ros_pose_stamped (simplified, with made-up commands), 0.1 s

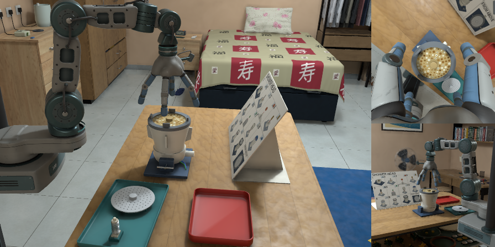R 544 98 242, 0 0 -100, -14 -99 0, 160, tips 0 -93 158, 93 0 158, 0 93 158, -93 0 158. Base. Camera 554 -1037 675, 4 91 -41, 100 -4 1
pose: {position: {x: 0.5439, y: 0.0982, z: 0.2419}, orientation: {x: 0.998, y: -0.069, z: 0.002, w: 0.000}}
gripper: {position: 0.1604}
thumb: {thumb_x: 0.0000, thumb_y: -0.0933, thumb_z: 0.1575}
index: {index_x: 0.0932, index_y: 0.0000, index_z: 0.1576}
middle: {middle_x: 0.0000, middle_y: 0.0932, middle_z: 0.1576}
ring: {ring_x: -0.0932, ring_y: 0.0000, ring_z: 0.1576}
base: {forward: 0.0000, left: 0.0000, turn_left: 0.000}

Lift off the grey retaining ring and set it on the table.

pose: {position: {x: 0.5454, y: 0.0978, z: 0.2338}, orientation: {x: 0.998, y: -0.069, z: 0.002, w: 0.000}}
gripper: {position: 0.1583}
thumb: {thumb_x: 0.0000, thumb_y: -0.0883, thumb_z: 0.1575}
index: {index_x: 0.0882, index_y: 0.0000, index_z: 0.1576}
middle: {middle_x: 0.0000, middle_y: 0.0882, middle_z: 0.1576}
ring: {ring_x: -0.0882, ring_y: 0.0000, ring_z: 0.1576}
